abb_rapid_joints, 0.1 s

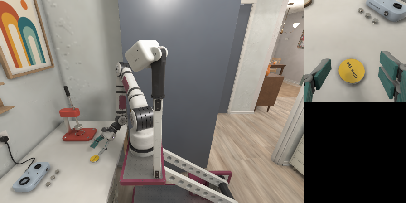R joints 67 55 15 142 -88 -42 151, 587 -79 68, 58 58 -57, 76 -63 14, 76. Torso joints 412. Camera 222 652 726, 0 -92 -40, -100 0 0
MoveAbsJ [67.2,54.9,15.2,142.3,-88.1,-41.5,150.6], vmax, fine, tool0;
g_MoveTo 76.1;
Set_torso [412.3];

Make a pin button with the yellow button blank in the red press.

MoveAbsJ [65.6,59.9,15.4,140.9,-82.7,-41.0,144.7], vmax, fine, tool0;
